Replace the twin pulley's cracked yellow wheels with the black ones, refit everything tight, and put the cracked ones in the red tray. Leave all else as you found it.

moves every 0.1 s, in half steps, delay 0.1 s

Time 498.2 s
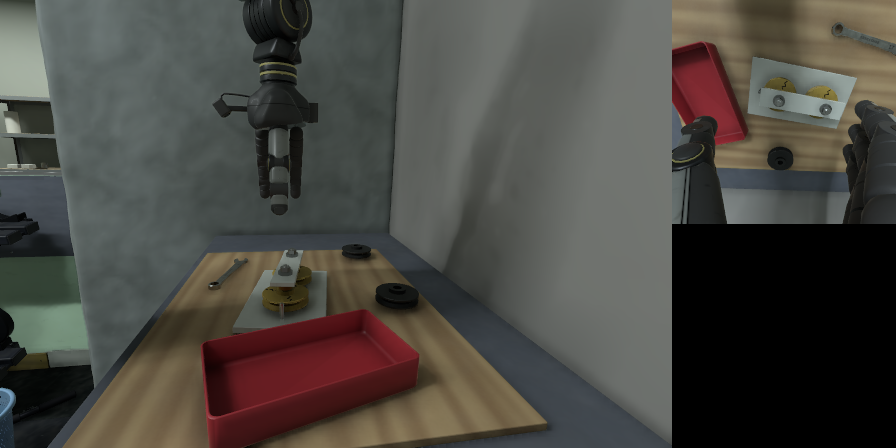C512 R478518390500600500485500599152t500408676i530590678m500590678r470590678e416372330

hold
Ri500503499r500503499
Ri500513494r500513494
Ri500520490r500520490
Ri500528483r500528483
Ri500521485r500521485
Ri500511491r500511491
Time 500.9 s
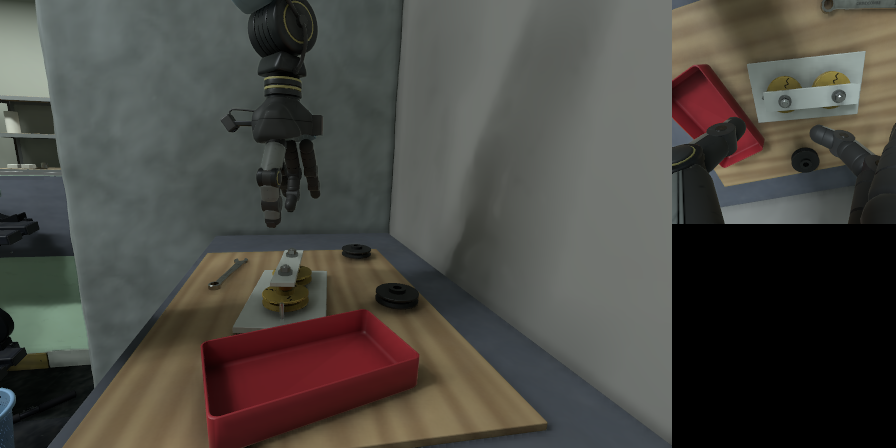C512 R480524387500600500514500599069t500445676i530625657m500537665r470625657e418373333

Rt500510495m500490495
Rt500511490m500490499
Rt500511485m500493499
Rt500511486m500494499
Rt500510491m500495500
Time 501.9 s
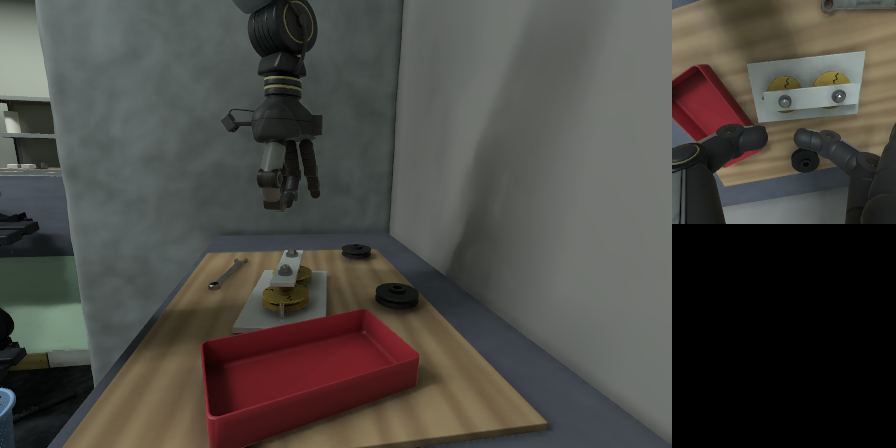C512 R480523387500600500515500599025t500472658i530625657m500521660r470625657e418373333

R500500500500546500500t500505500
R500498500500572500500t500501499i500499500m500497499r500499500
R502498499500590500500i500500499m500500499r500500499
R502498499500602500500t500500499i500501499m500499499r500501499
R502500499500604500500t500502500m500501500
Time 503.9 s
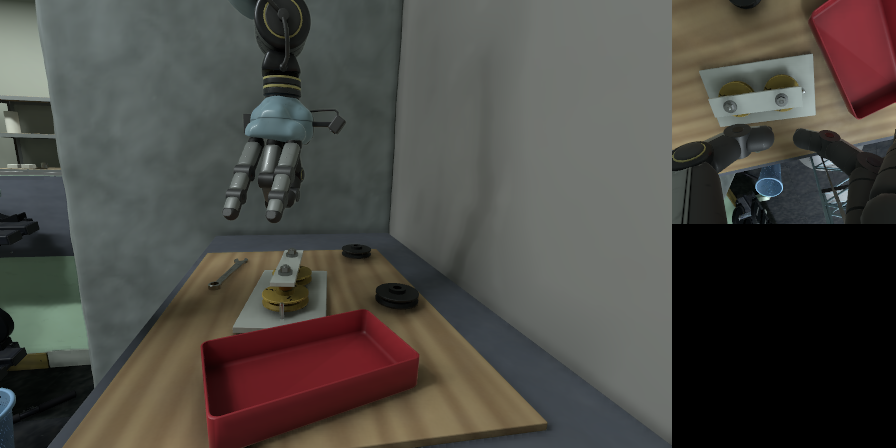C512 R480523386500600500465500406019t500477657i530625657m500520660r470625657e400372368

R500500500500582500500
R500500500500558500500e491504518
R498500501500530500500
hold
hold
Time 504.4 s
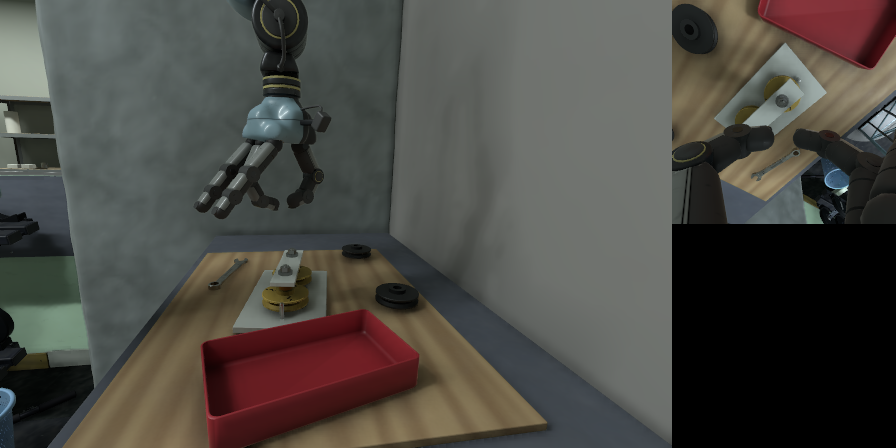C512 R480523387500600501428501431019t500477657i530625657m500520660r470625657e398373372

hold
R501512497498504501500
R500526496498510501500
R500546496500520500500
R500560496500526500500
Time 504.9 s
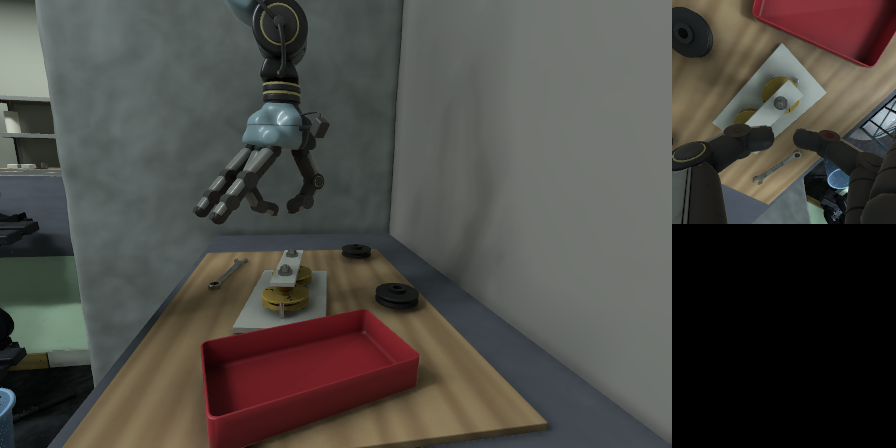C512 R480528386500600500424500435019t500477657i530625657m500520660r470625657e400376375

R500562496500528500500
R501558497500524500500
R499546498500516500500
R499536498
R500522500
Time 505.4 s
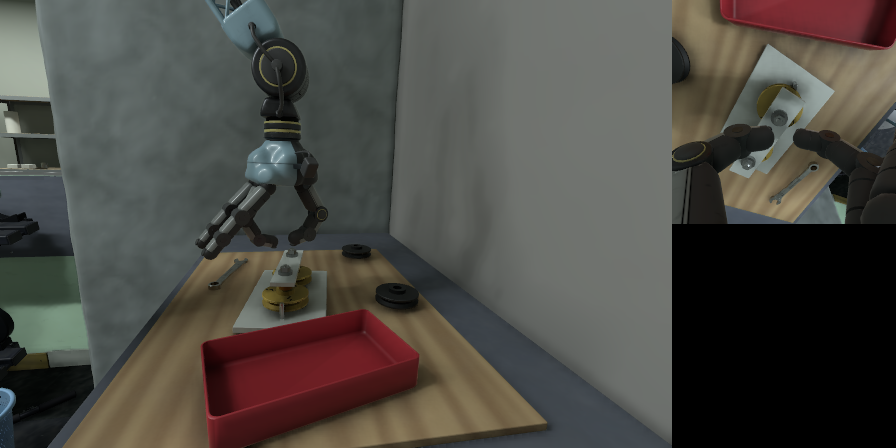C512 R480541385499600500414499450019t500477657i530625657m500520660r470625657e406383381

hold
hold
R500500500
hold
hold
hold
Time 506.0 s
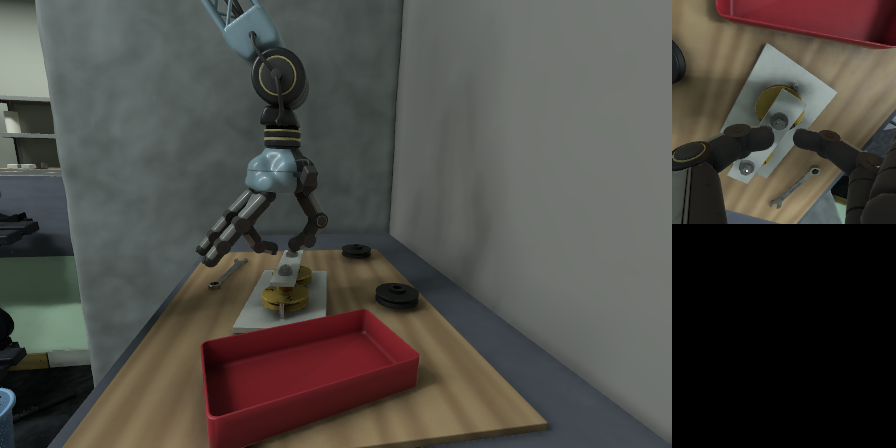C512 R480543386500600500414500449019t500477657i530625657m500520660r470625657e407384381

R502506504
R502514508
R501526511
R501532506
R500530504
R500524500
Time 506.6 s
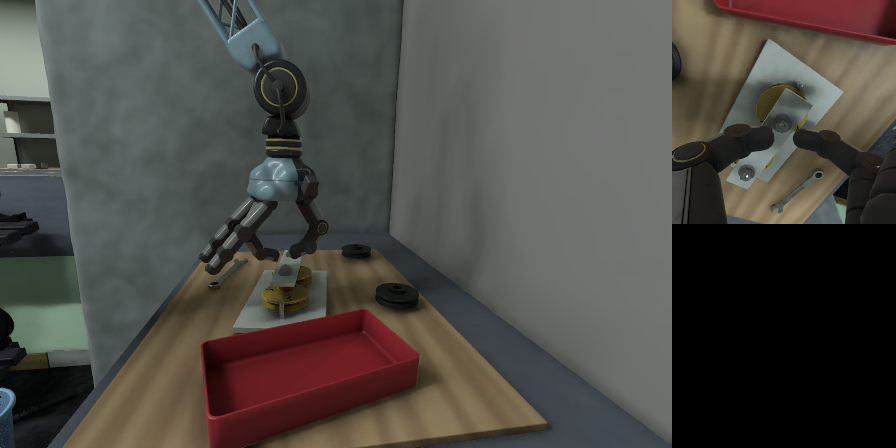C512 R480548387499600500414499449019t500477657i530625657m500520660r470625657e410387383

R500512500501500497500
hold
hold
Rt500501500m500499500
Rt500505500m500496500
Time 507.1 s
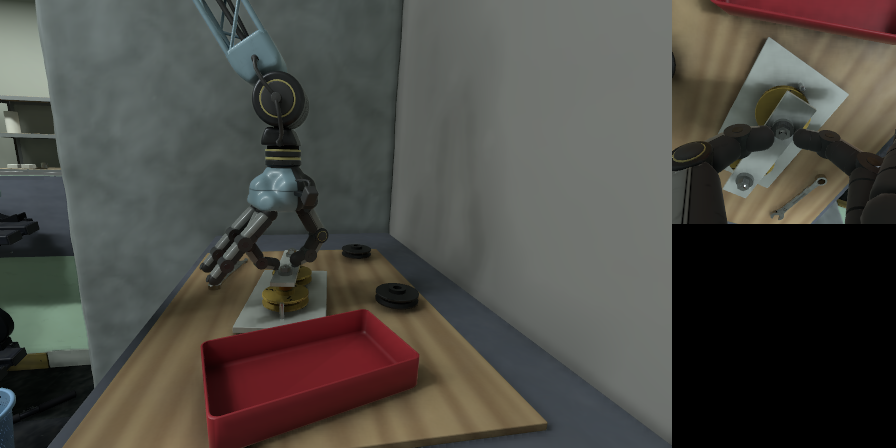C512 R480550387501600500414500449019t500477657i530625657m500520660r470625657e411388383

R500500500
Rm500496500
Rt500503500m500496500
Rt500503500m500496500
Rt500503500m500496500
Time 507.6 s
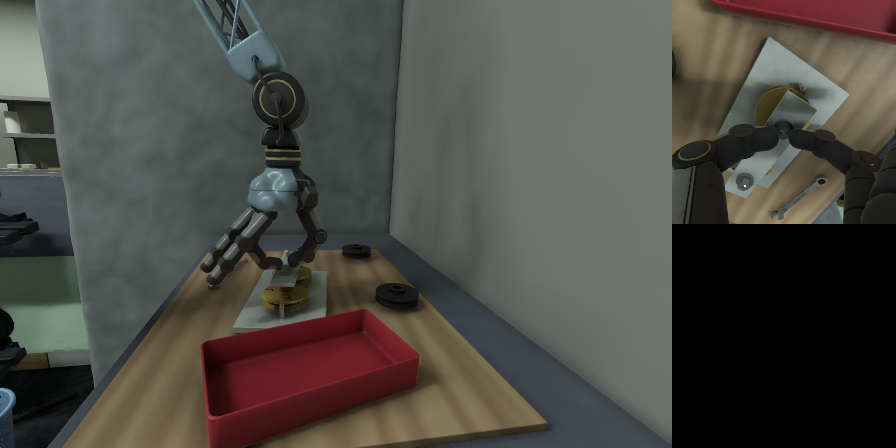C512 R480550387501600500414501449009t500482658i530625657m500514660r470625657e411388383

Rt500502498i500499501m500496498r500499501
Rt500509494i500495505m500485491r500495505
Rt500515490i500493506m500476483r500493506
Rt500517489i500492507m500473481r500492507
Rt500518488i500491507m500471480r500491507
Ri500493505r500493505
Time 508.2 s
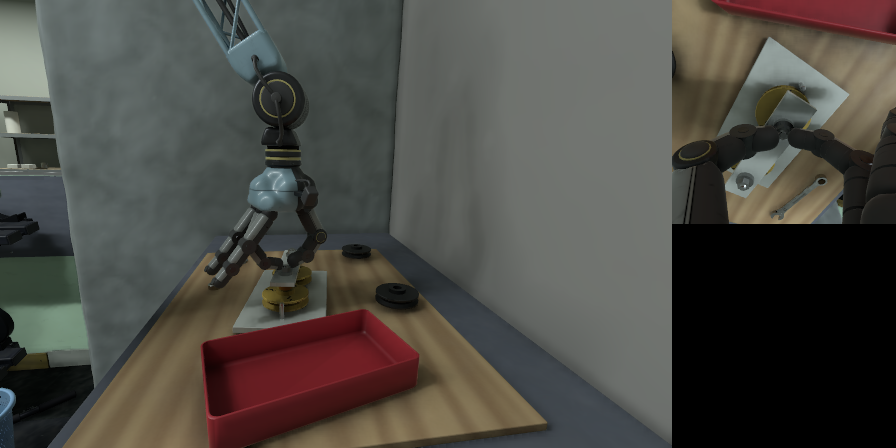C512 R480550387501600500414501449008t500483658i530616664m500514660r470616664e411388383

Ri500494504r500494504
Ri500495503r500495503
Ri500494503r500494503
Ri500494504r500494504
R500502500500498500500i500494504r500494504
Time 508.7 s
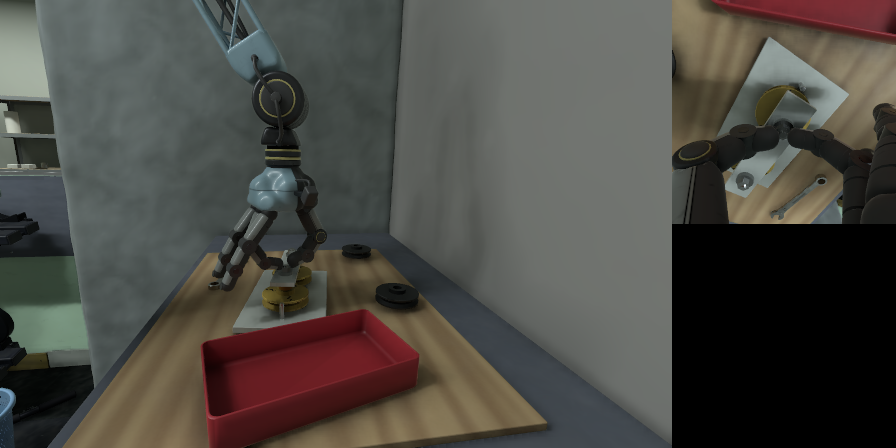C512 R480550387501600500414501449008t500483658i530605671m500514660r470605671e411388383

R500502500500488500500i500494503r500494503
R500500500500476500500i500499500r500499500
R500500500500468500500i500500499r500500499
R500502500498464501500i500498501r500498501
R499502498498464501500i500495502r500495502
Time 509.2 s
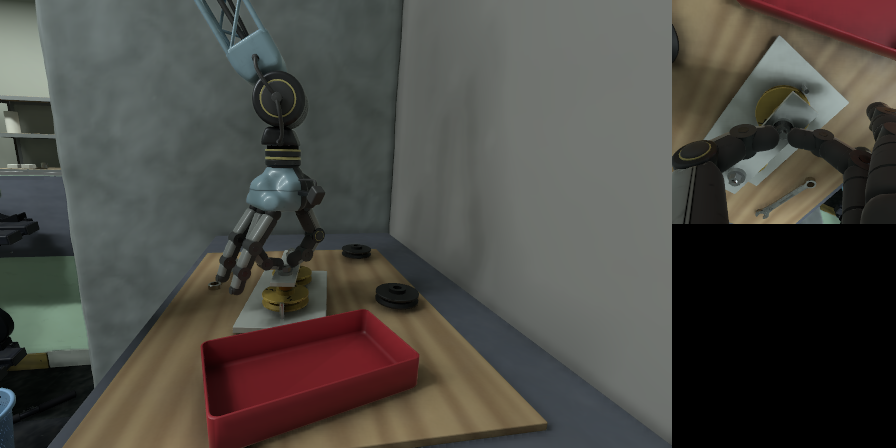C512 R480550387501600500423501436008t500483658i530601673m500514660r470601673e412387381

R499502498500464500500
R499502498500472500500
Ri500498501r500498501
hold
R499502498501500502500
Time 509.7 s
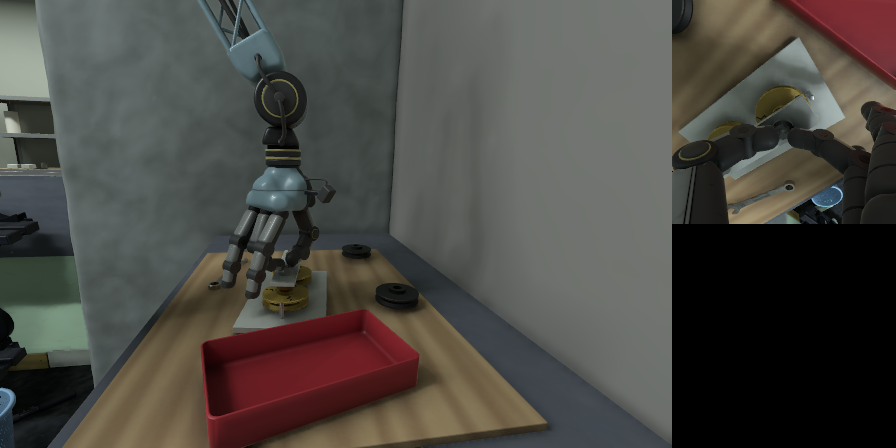C512 R480550387501600500439500421008t500483658i530596676m500514660r470596676e413387379

hold
hold
R499502498500478500500t500517489i500499500m500473481r500499500
R499502498500450500500t500515491m500476484
R501502497500418500500t500513492m500479486e523492459
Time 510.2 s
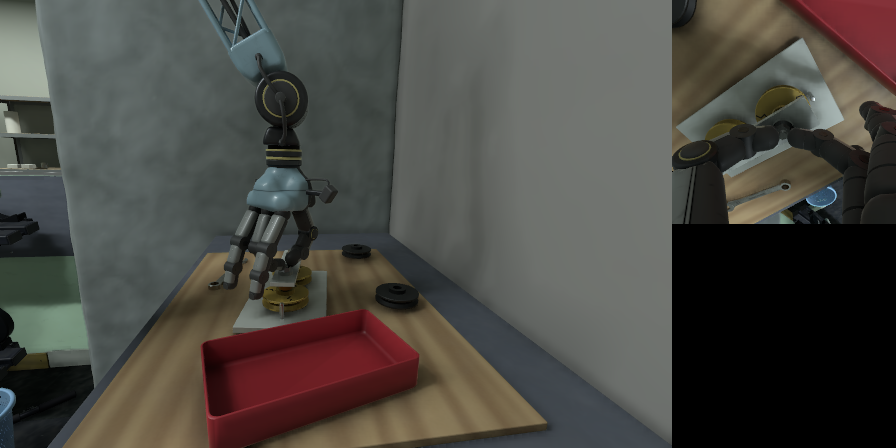C512 R481550387500600500452500412008t500483658i530594676m500514660r470594676e415386376

R501500497500396500500t500512493m500481488
R501500497500382500500t500511494m500482489
R502502499500380500500t500510494m500483490
R502502499499380498500m500484490
R502500499500380500500
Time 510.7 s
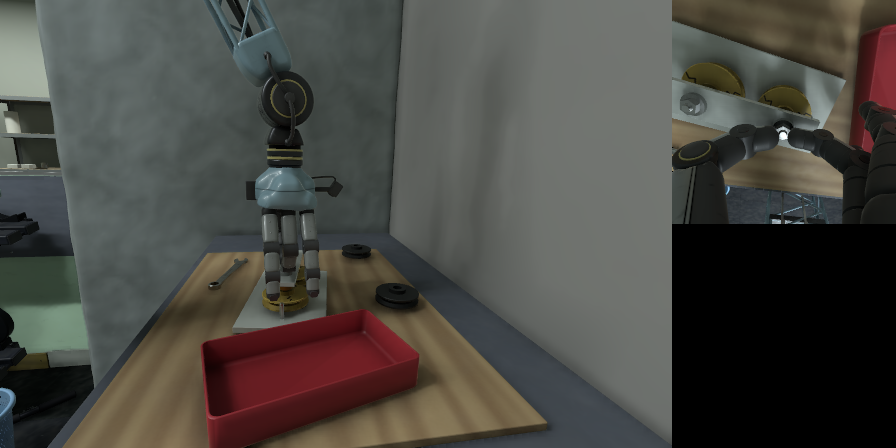C512 R481550387500600500545500411008t500482658i530594676m500514660r470594676e421384364

R502500499500380500500t500509495m500485491e531500439
R502500499500380500500
R502500499500380500500
R502500499500380500500
R502500499500380500500
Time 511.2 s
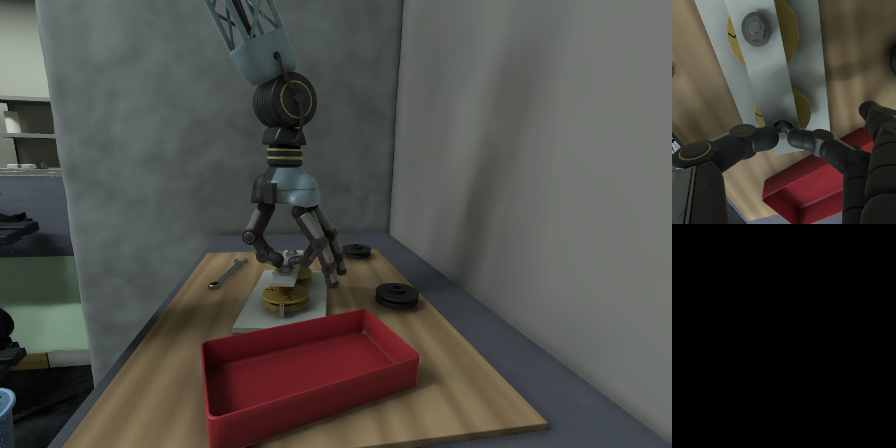C512 R481550388500600499600500495008t500482658i530594676m500514660r470594676e427385351

R500500500502382499500m500486491
R502500499501388502500
R502500499501400502500t500507497m500489494
R502500499500434500500t500502499m500496498
R502500499502468499500t500499500m500501500
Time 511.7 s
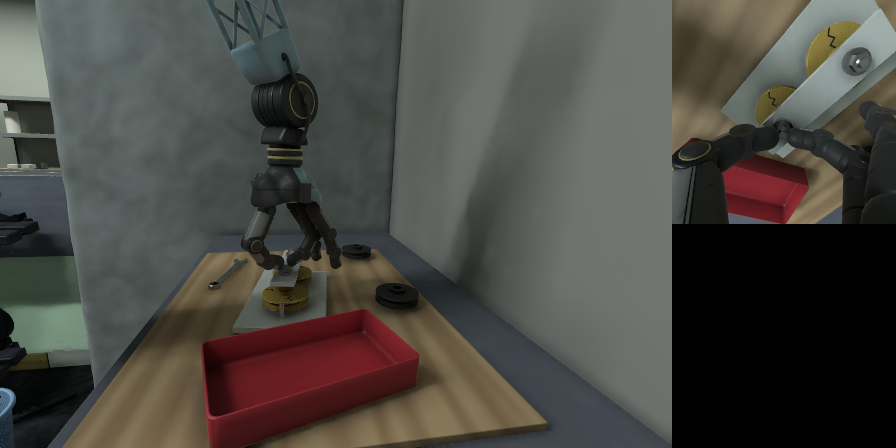C512 R481550388500600500568500574008t500482659i530594676m500514660r470594676e433387339

hold
Rt500499500m500502500
Rt500498500m500502500
Rt500496500i500512494m500504500r500512494
Ri500520489m500505500r500520489
Ri500520489r500520489
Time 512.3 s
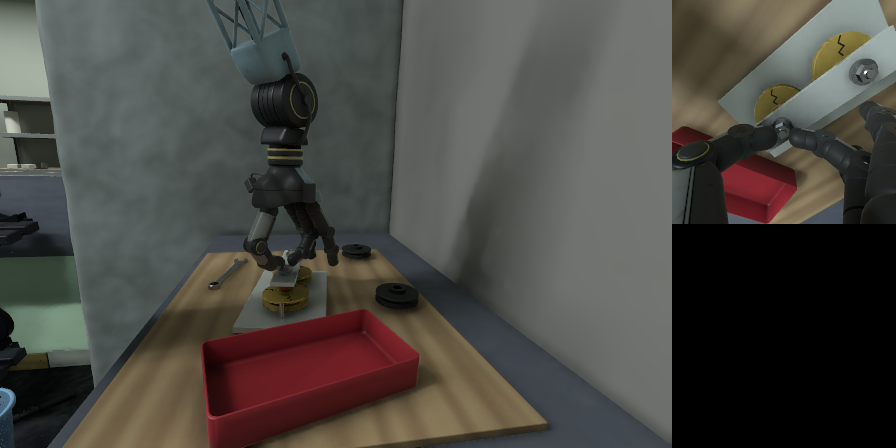C512 R481550388500600500565500576014t500479658i530600674m500517660r470600674e433387338

Ri500518488m500502500r500518488
R500500500500514500500i500512491r500512491
R500500500500538500500i500507494r500507494
R500500500500568500500e488494527
R501500497500596500500i500502498r500502498
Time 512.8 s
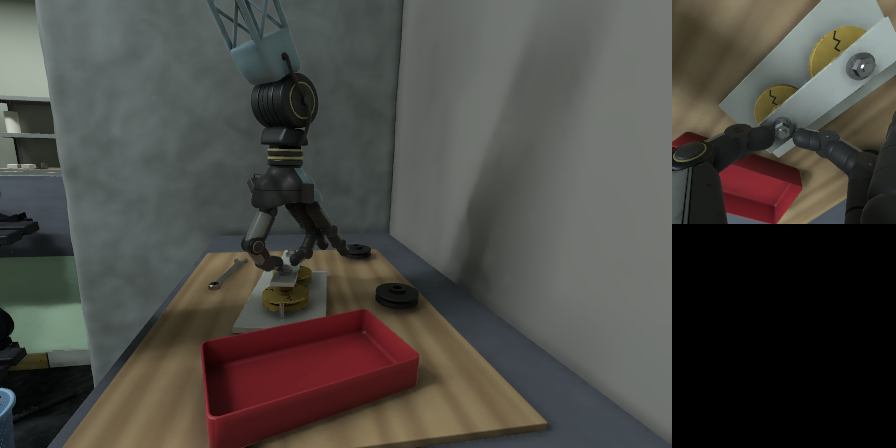C512 R481550388500600500577500564019t500478658i530623659m500520661r470623659e432387341

R501500497500614500500t500501500i500502498r500502498
R500500500500620500500i500503497
R500498500500620500500r500503497
R499498498500618500500
R498500496500618500500
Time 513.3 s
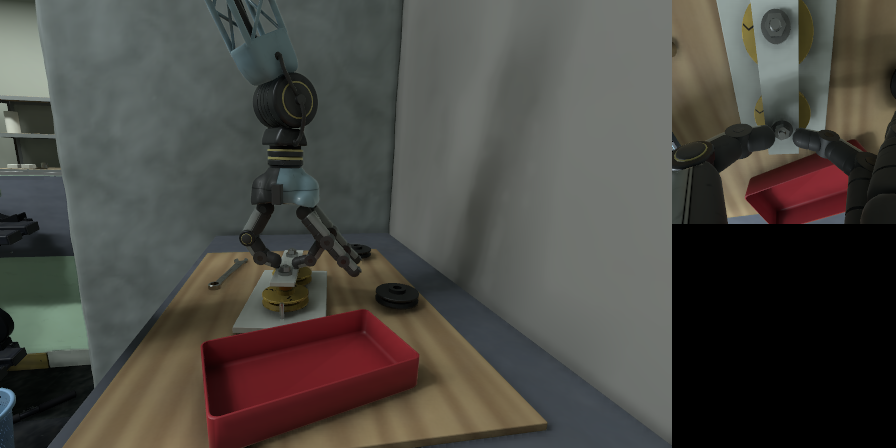C512 R481550388500600500596500470018t500478658i530622659m500520661r470622659e426384355

R497502499500618500500r500504496e474500549
R499500498500618500500
R499500498498618501500
R497500499498618501500
R498502501500618500500
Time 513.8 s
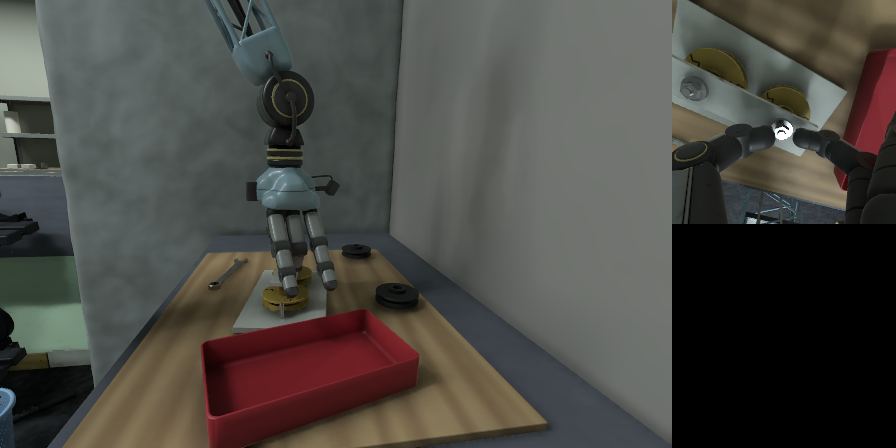C512 R481550387500600500523500403018t500478658i530622659m500520661r470622659e419385368

R497500499500618500500
R497498499500616500500e472508550
R498500501500590500500t500504500i500502498m500496500r500503497
R500500500500552500500t500505500m500494500
R502500499498520501500
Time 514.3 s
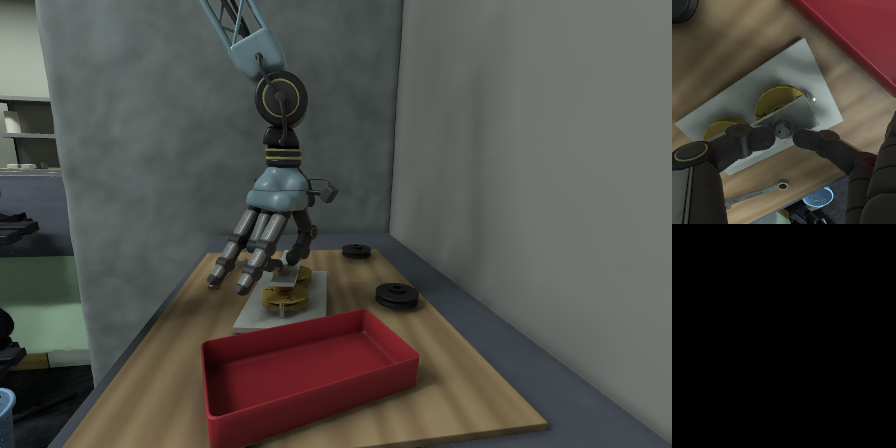C512 R480550387500600501440501420017t500479658i530622659m500519660r470622659e414386377

R500500500t500504500i500503497m500494500r500503497
Rt500499499m500494499
Rt500500498m500497498
Rt500504497i500501499m500493495r500501499
R500500500500494500500t500508496i500497502m500489493r500497502
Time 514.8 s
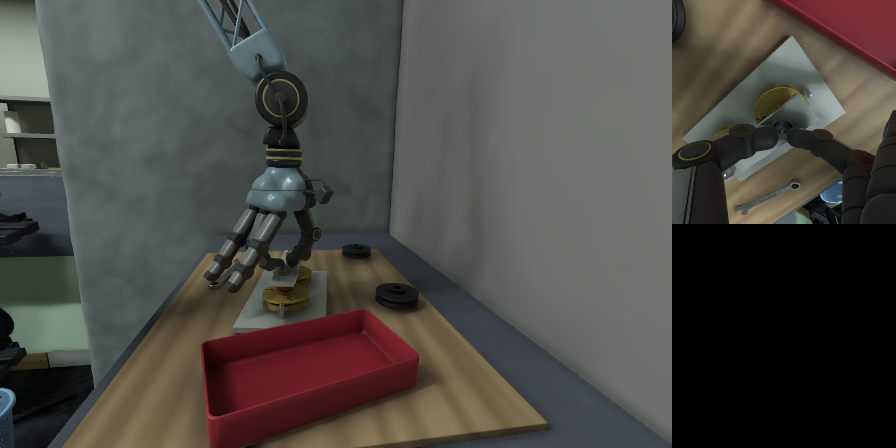C512 R480550387500600500433500426008t500481658i530621661m500513661r470621661e413387379

R500498500500474500500t500509495i500494505m500487492r500494505
R500498500500448500500i500493505m500486492r500493505
R502498499500416500500i500495503r500495503
R502498499500394500500i500496503r500496503
R502498499502382499500i500493504r500493504
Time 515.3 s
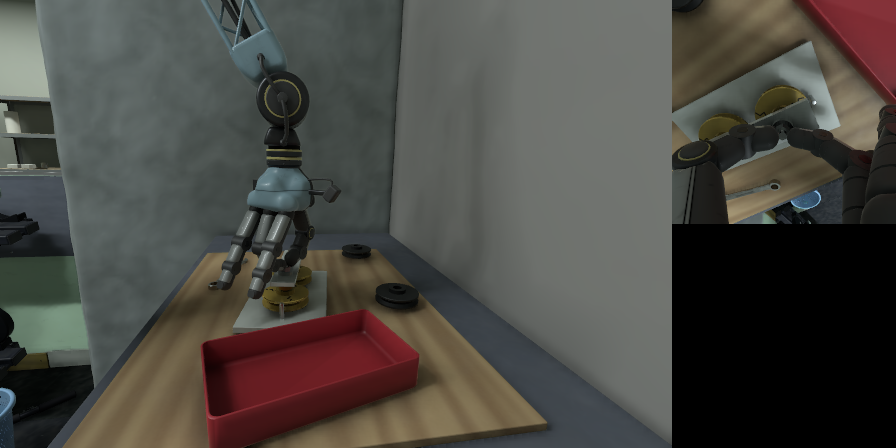C512 R481550387500600500461500408008t500482658i530611668m500514661r470611668e415386375

R502498499502380499500e531492439
R500498500500380500500i500496502r500496502
R500498500500382500500t500509495i500495503r500495503
R500498500500382500500i500494503r500494503
R500498500500382500500
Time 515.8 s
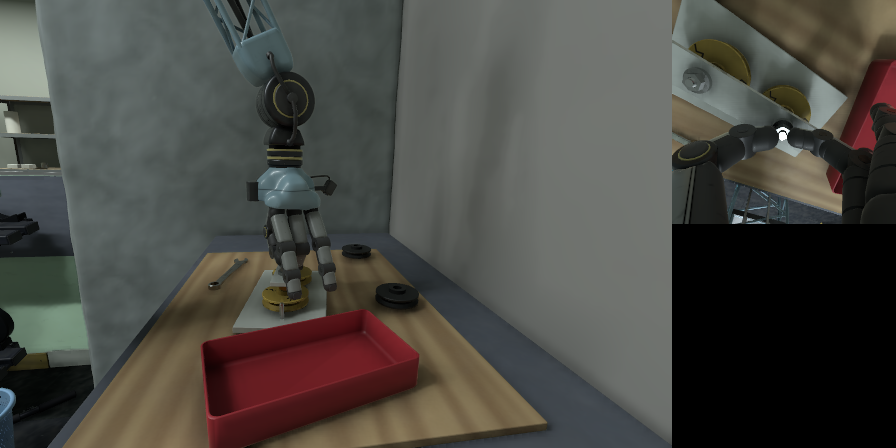C512 R481550387500600500568500426008t500482658i530603673m500513661r470603673e423384359

R500498500500380500500e530504440
R500498500501380502500i500497501r500497501
R500498500501382502500
R498498501500382500500i500497501m500485491r500497501
R498498501502384499500
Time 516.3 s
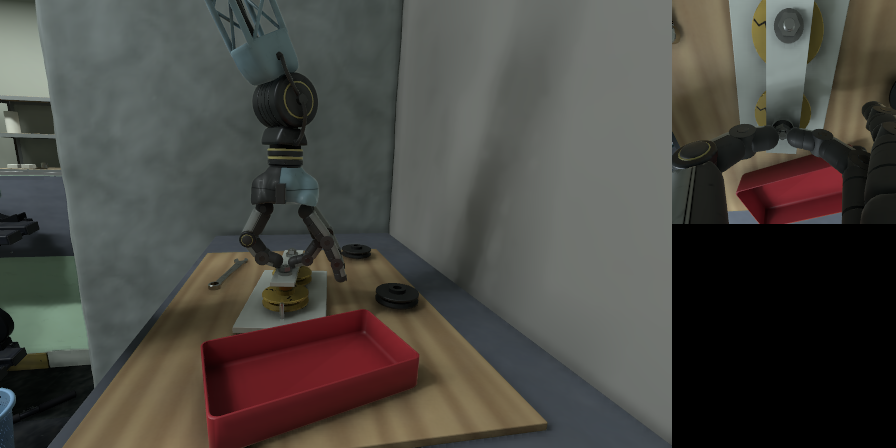C512 R481550388500600499598500521008t500482658i530596676m500513661r470596676e430386346

R498498501501394502500t500507497m500489494
R500498500501428502500t500502499i500501500m500496498r500501500
R500500500500466500500t500499500m500501500
R500500500502490499500
Rt500498500m500502500
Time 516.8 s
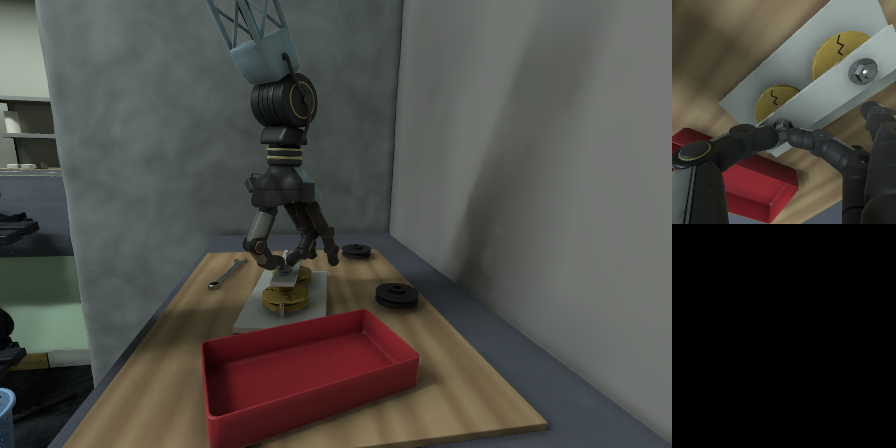C512 R481550388500600500565500576009t500482658i530596676m500514661r470596676e433387339

Rm500502500
Rt500497500i500507496m500504500r500507496
Rt500496499i500516491m500505499r500516491
Rt500498499i500520488r500520488
Ri500516489r500516489
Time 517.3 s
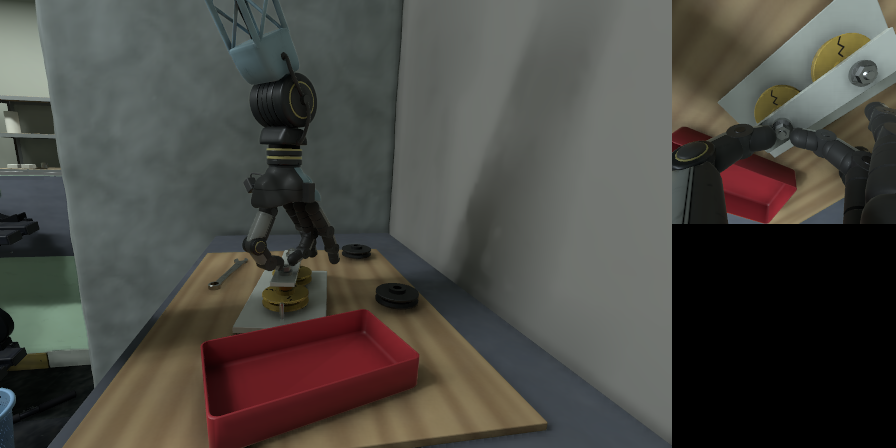C512 R481550388500600500565499576017t500478658i530607670m500518660r470607670e433387338

R500500500500506500500i500513490r500513490
R500500500500514500500i500509493r500509493
R500498500500538500500i500506495r500506495
R500498500500574500500
R501500497500604500500i500501499r500501499
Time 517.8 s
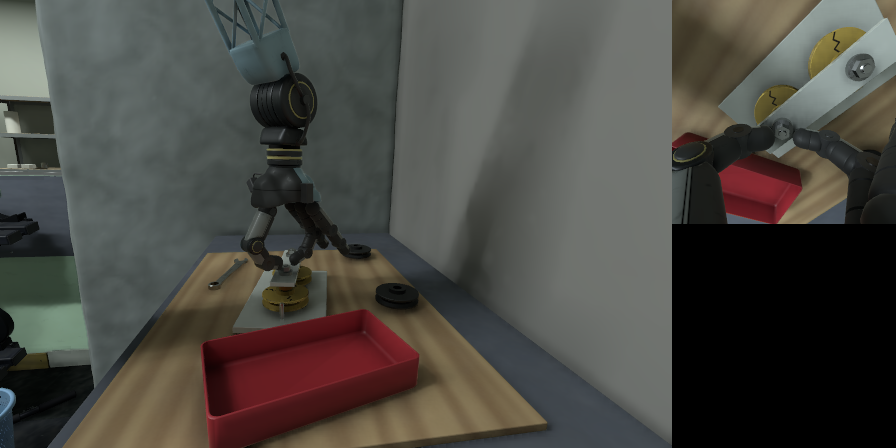C512 R481550388500600500577499563019t500478657i530623658m500520660r470623658e431386342

R501500497500616500500i500503497e478492548
R501500497500618500500r500503497
R501498497500620500500
R500500500500620500500
R498500501500618500500
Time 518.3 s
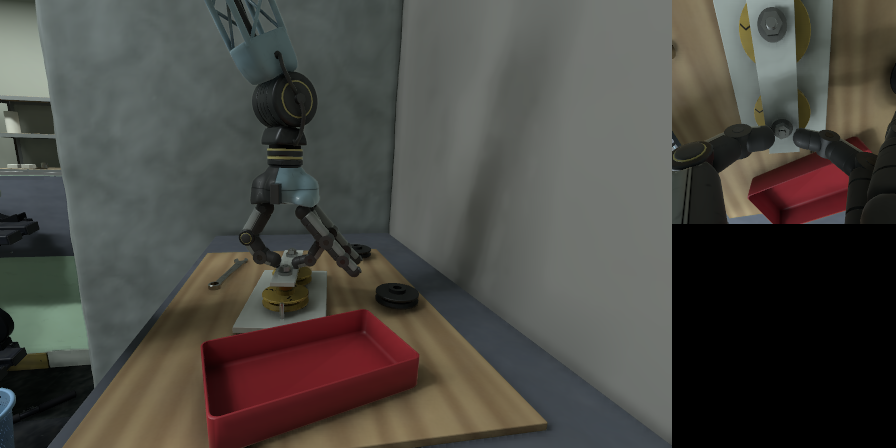C512 R481550387500600500594500467019t500478657i530622659m500520660r470622659e425384355

R499500498500618500500
R498500496500618500500
R499500498500618500500
R497500499500618500500e474504549
R498500501500618500500
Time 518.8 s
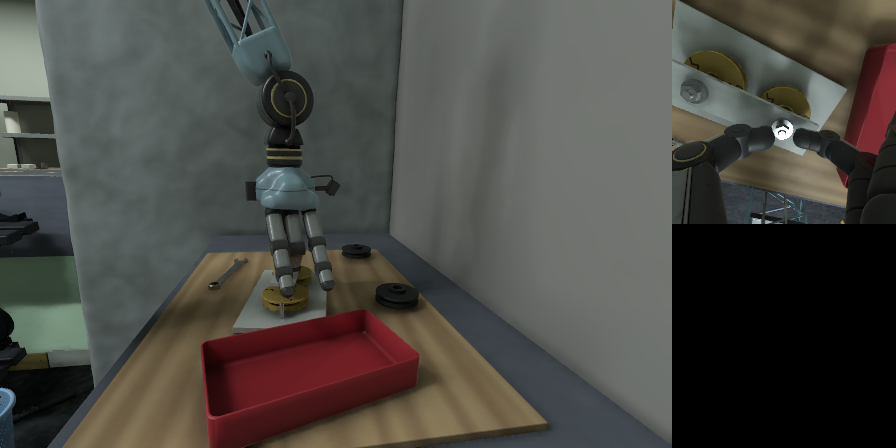C512 R481550387500600500520500402019t500478657i530622659m500520660r470622659e419385368

R497500499498618501500
R498500501498604501500
R500500500500576500500
R500500500500546500500t500503501i500502498m500497500r500503498
R499500498500524500500t500505501m500495500
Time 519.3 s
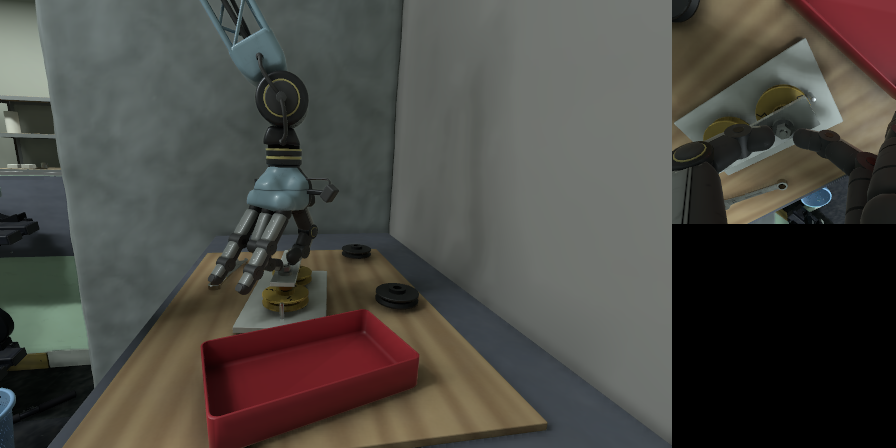C512 R480550387500600500439500421019t500478657i530622659m500520660r470622659e413386378

R500500500500510500500t500505500m500495500
Rt500504500i500503497m500495500
Rt500504500m500495500
Rt500499500m500495500
Rt500501498m500497498
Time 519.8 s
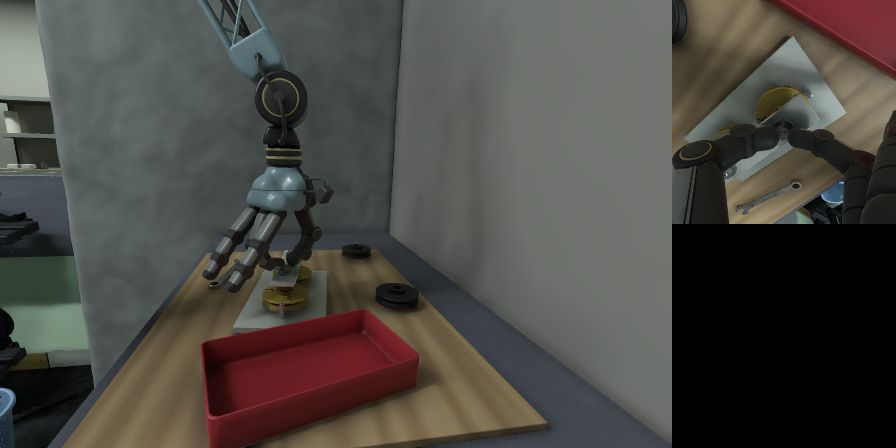C512 R480550387500600500433500426008t500482659i530621660m500513661r470624657e413387379

Rt500504496i500501499m500493495r500495504
R500500500500492500500t500508495i500497503m500489492r500493506
R500500500500480500500i500493505m500487492r500492506
R500498500500444500500t500509495i500492506m500486492r500492506
R500498500500408500500i500492506r500492506
R500498500500386500500i500492505r500492505
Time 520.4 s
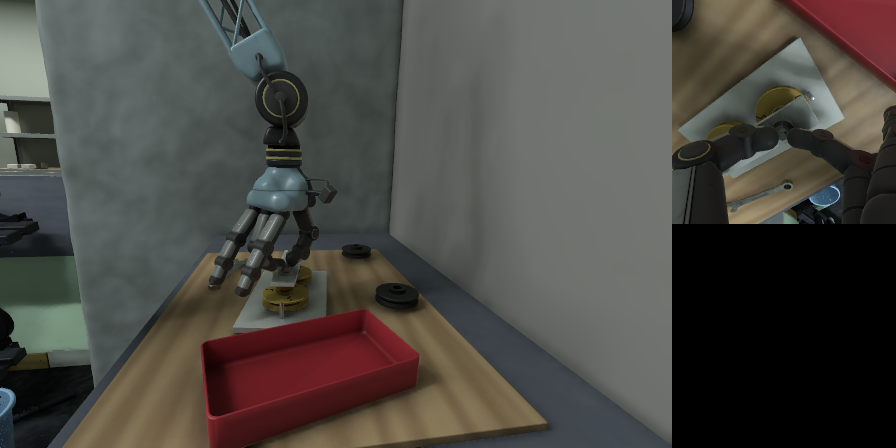C512 R481550387500600500454500411008t500482658i530613666m500514660r470615664e415386374

R500498500500380500500i500494504r500492505e529490443
R500498500500380500500r500492505
R500498500500380500500i500495503r500492505
R500498500500380500500i500496502r500492504
R500498500502380499500r500491504
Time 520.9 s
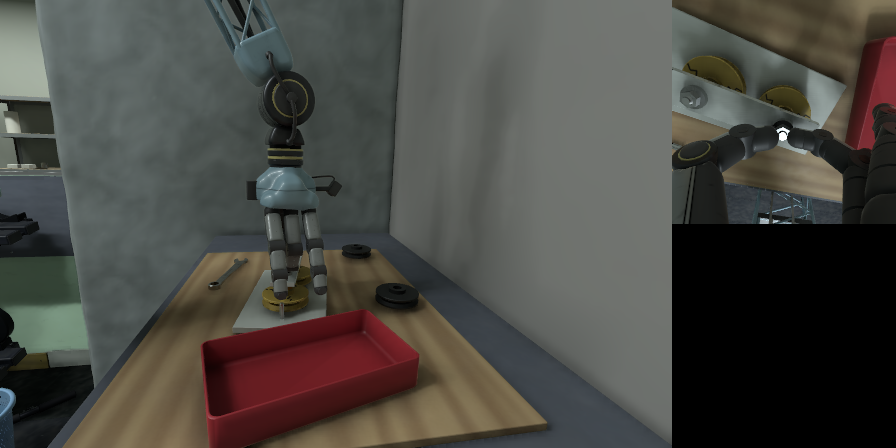C512 R481550388500600499553500415008t500482658i530605672m500514661r470603672e422384362

R500498500502380499500i500497501r500493503
R500498500500380500500i500496502e529504438
R500498500500380500500
R500498500500382500500i500496502r500499501
R500498500500382500500
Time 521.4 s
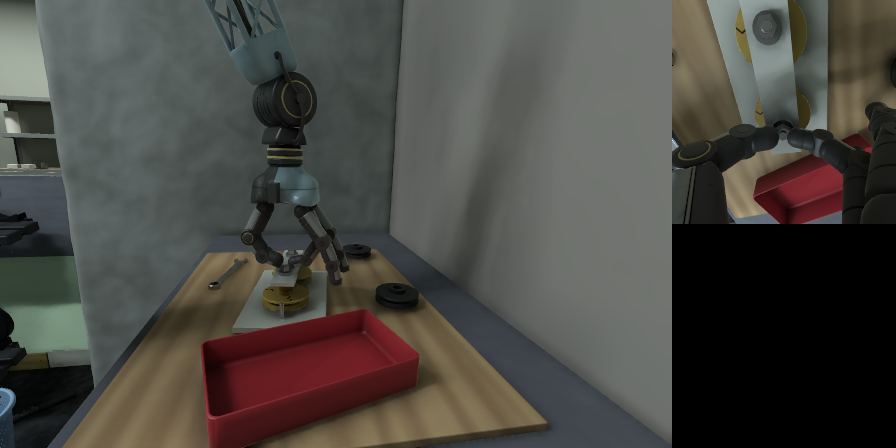C512 R481550388500600500600500504008t500482658i530599675m500514661r470595676e429385348

R500498500500384500500
R500498500501410502500t500509495i500498501
R502498499501440502500t500507496m500488493
R502498499500468500500t500503499i500499500m500495498
R502498499502484499500t500499500i500501499m500501500
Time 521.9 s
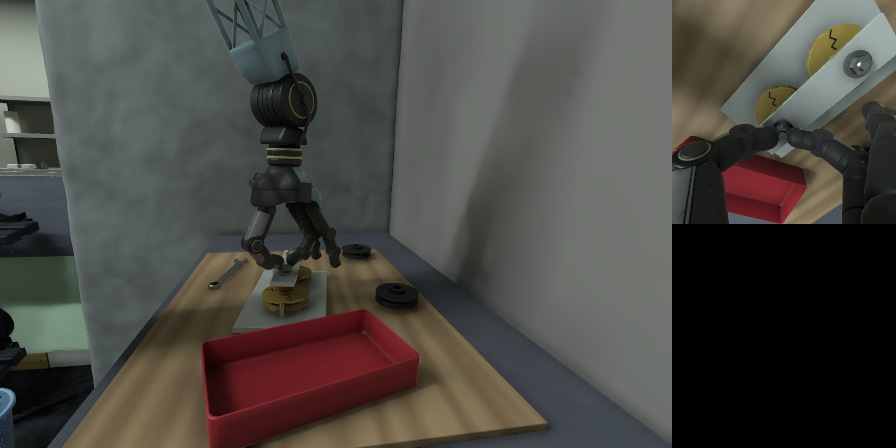C512 R481550388500600500568500573008t500482658i530596676m500513661r470595676e433387339

R502500499502494499500
Rt500499500m500502500
Rt500498500m500502500
Rt500497500i500504499m500504500r500504498
Rt500496500i500510495m500505500r500511494
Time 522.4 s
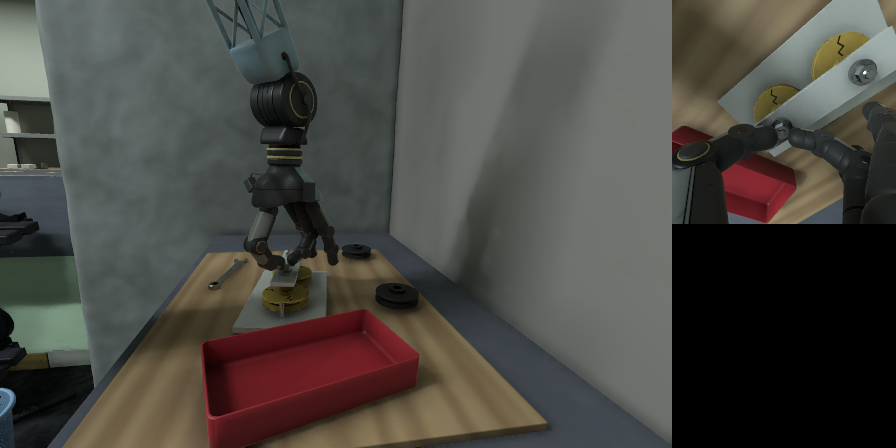C512 R481550388501600500565499576011t500480659i530597675m500515661r470595676e433387338

Rt500498500i500516490r500519489
Rt500499499i500518487r500520488
R500500500500512500500i500515489m500501499r500517488
R499500498500536500500i500511492r500511491
R500498500500566500500i500507495r500507494
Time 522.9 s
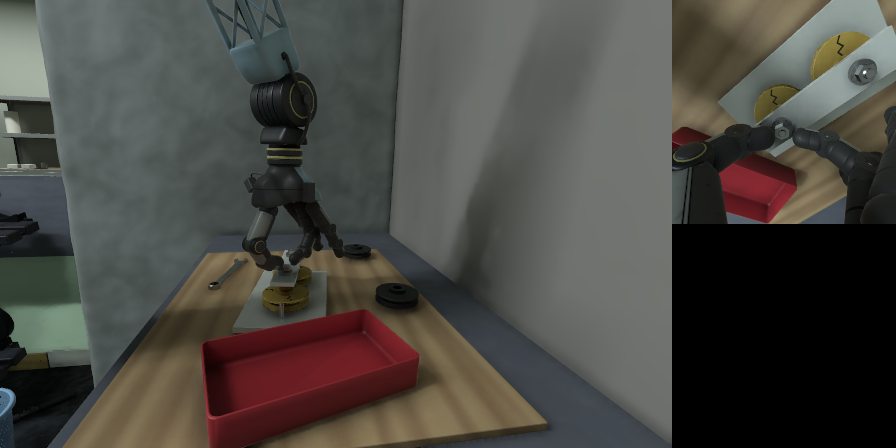C512 R481550388501600500567499575018t500478658i530617663m500520661r470617663e433387339

R500498500500594500500
R500500500501612502500i500501499r500503498
R501500497500618500500e478492548
R501498497500618500500i500501499
R499498498500618500500i500502498
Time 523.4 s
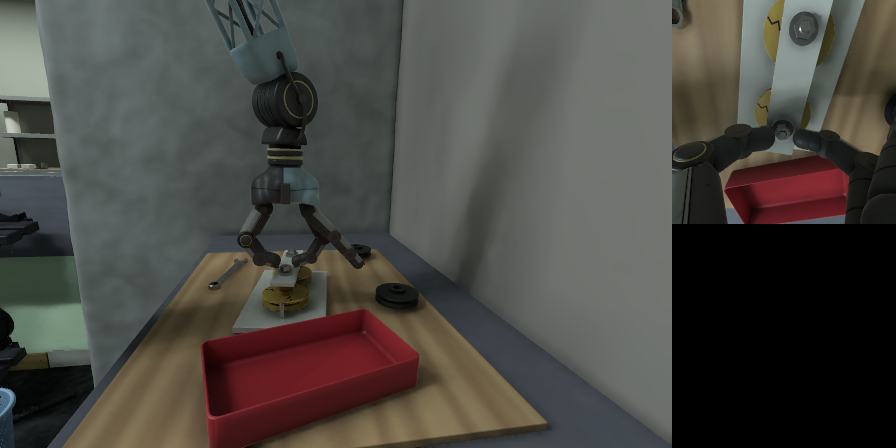C512 R481550388500600500600500494018t500478657i530623659m500520660r470625656e427385351

R497500499500620500500
R499502498500620500500
R499500498500618500500
R499500498500618500500
R497500499498618501500
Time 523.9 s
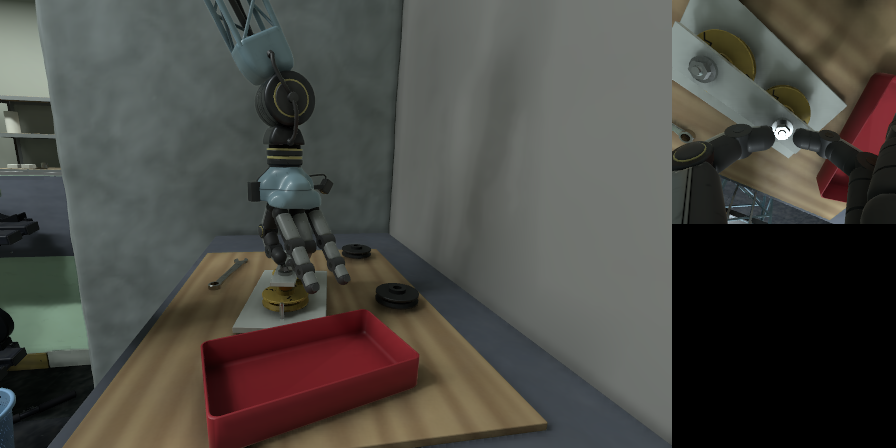C512 R481550387500600501544500410018t500478657i530623659m500520660r470625657e420384364

R498500501498618501500
R498500501500616500500e472508550
R500500500500614500500
R499500498500594500500t500503500i500502498m500497500
R500500500500556500500t500505500m500495500
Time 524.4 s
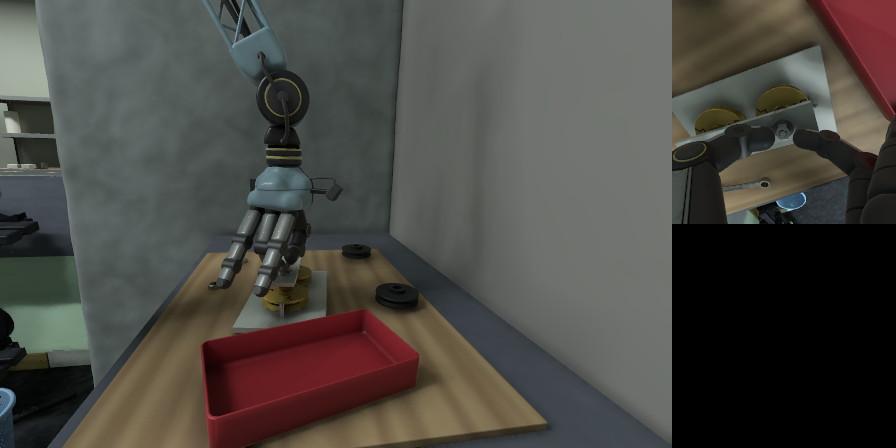C512 R481550387500600501447500415018t500478657i530623659m500520660r470625657e414386377

R498500501500524500500
Rt500504500m500495500
Rt500500501m500495500
Rt500498500m500495500
Rt500501499i500502498m500496498r500499501
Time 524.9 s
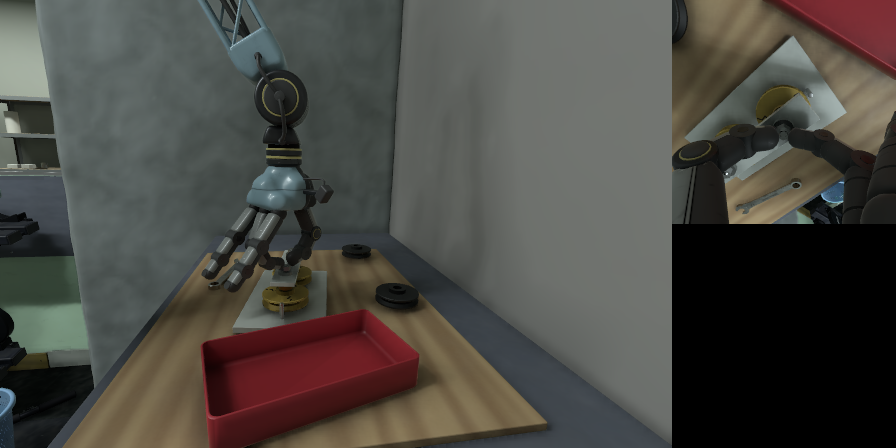C512 R480550387500600500433500426009t500482658i530622660m500514661r470625657e413386378

R500500500500498500500t500505497i500499501m500492495r500495504
R502500499500490500500t500508495i500495504m500488492r500492507
R502500499500476500500i500492506r500493506
R502500499499442498500t500509496i500491507m500486492r500492506
R502498499499406498500i500492506r500492506
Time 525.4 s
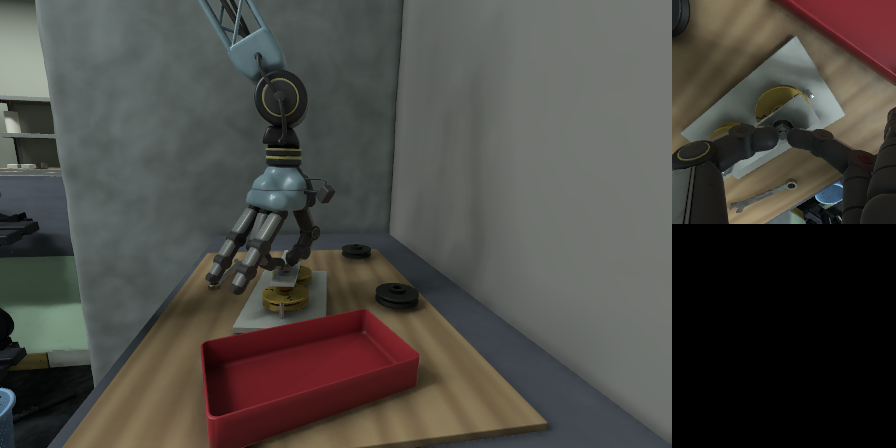C512 R480550387500600500442500418008t500482658i530615665m500514660r470618663e414386376

R502498499500386500500i500492505r500492506
R502500499500380500500i500496502r500492505e532492441
R502500499500380500500t500509495i500497501r500494504
R502500499500380500500i500495503r500497502
R501500502500382500500i500492504r500496502
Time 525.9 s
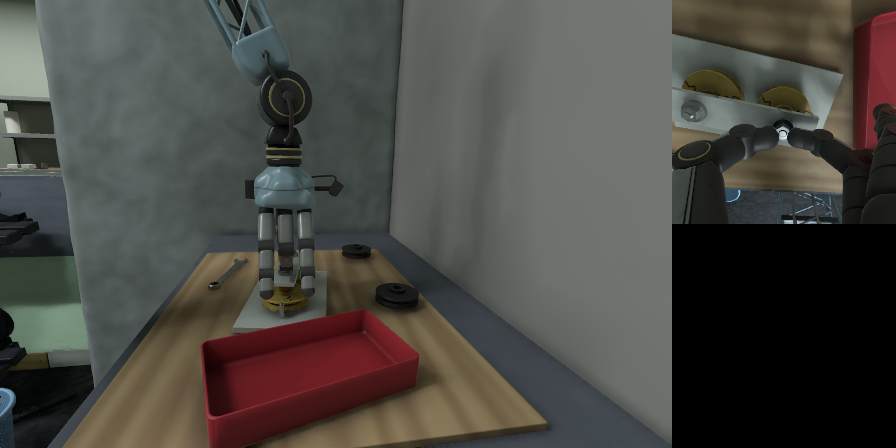C512 R481550387500600500537500407008t500482658i530606671m500514661r470606671e421384363

R501500502500382500500r500498501
R501500502500382500500
R501500502500380500500i500495502r500497501
R501500502500380500500e531506439
R501500502501382502500
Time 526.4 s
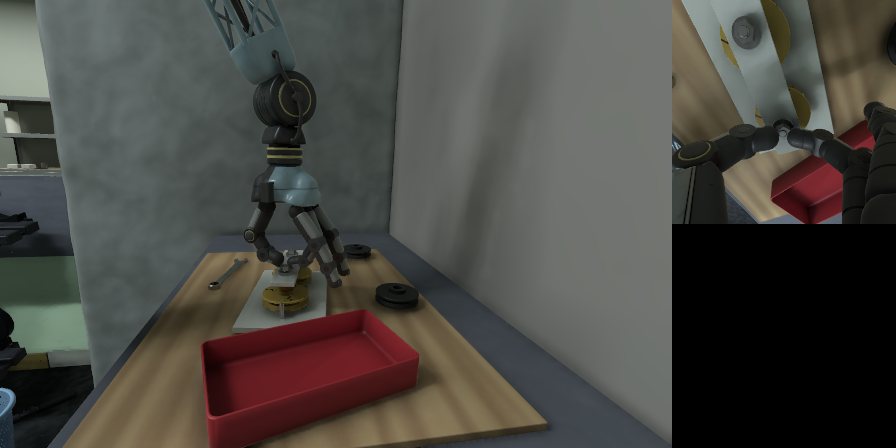C512 R481550388501600500599499486008t500482658i530597675m500514661r470602673e427385351

R501500502501382502500r500495502
R500500500500386500500
R500500500502414499500r500495502
R500498500500448500500
R501498502501474502500
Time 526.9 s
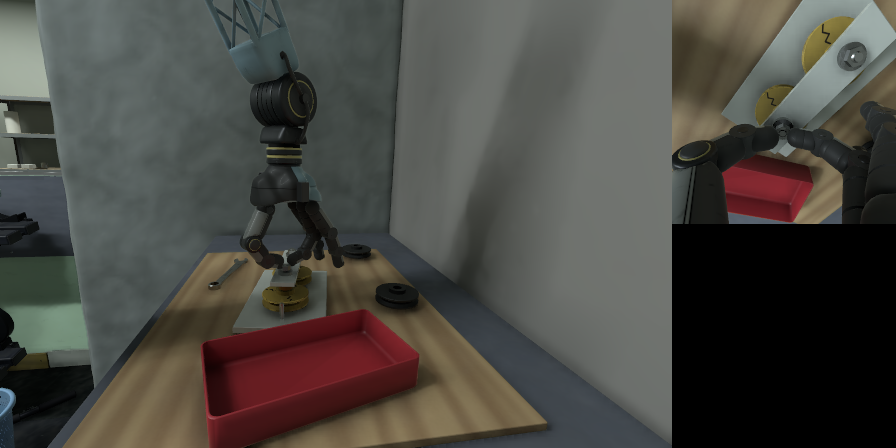C512 R481550388500600500573500569008t500482658i530595676m500514661r470596676e433387339

R501496502500484500500
R500496500500492500500
R500496500
R500496500500500500500
hold
